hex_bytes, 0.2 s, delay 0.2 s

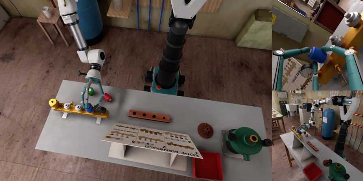R -258 830 321, -9 20 -98, 3 98 19, 42, tips 0 -33 199, 23 4 198, -26 6 198. Base. Camera 947, -1 89 45, 100 2 0

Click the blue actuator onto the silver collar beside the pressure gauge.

7FF7D37CD800800800B9280080080081380A8057F380F8058047FF800
